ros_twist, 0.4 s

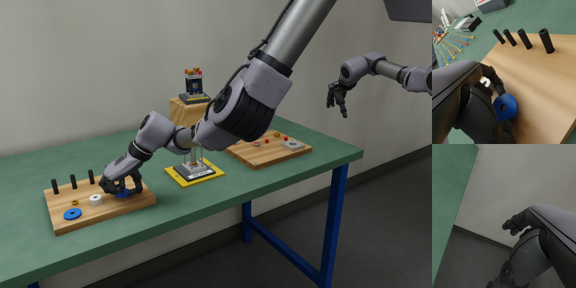R 612 -204 945, 4 -22 -97, 99 -12 7, 96, tips 15 -12 123, 26 105 124, 5 106 125, -16 106 122, -40 102 103. L 342 656 876, 0 2 -100, -13 -99 -2, 22, tips 14 -22 109, 23 -73 109, 5 -43 66, -12 -41 58, -27 -38 54. Base. Camera -494 620 1365, 88 -25 -40, -28 -96 -3

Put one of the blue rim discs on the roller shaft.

right_twist: {linear: {x: 0.000, y: 0.000, z: 0.000}, angular: {x: 0.00, y: 0.00, z: 0.00}}
right_gripper: {position: 0.096}
right_thumb: {thumb_x: 0.000, thumb_y: 0.000, thumb_z: 0.000}
right_index: {index_x: 0.000, index_y: 0.000, index_z: 0.000}
right_middle: {middle_x: 0.000, middle_y: 0.000, middle_z: 0.000}
right_ring: {ring_x: 0.000, ring_y: 0.000, ring_z: 0.000}
right_little: {little_x: 0.000, little_y: 0.000, little_z: 0.000}
left_twist: {linear: {x: 0.000, y: 0.001, z: 0.030}, angular: {x: 0.00, y: 0.00, z: 0.00}}
left_gripper: {position: 0.007}
left_thumb: {thumb_x: 0.001, thumb_y: 0.007, thumb_z: 0.001}
left_index: {index_x: 0.000, index_y: -0.008, index_z: 0.003}
left_middle: {middle_x: 0.000, middle_y: -0.003, middle_z: -0.007}
left_ring: {ring_x: 0.000, ring_y: -0.002, ring_z: -0.004}
left_little: {little_x: 0.000, little_y: -0.001, little_z: -0.003}
cmd_vel: {linear: {x: 0.000, y: 0.000}, angular: {z: 0.000}}
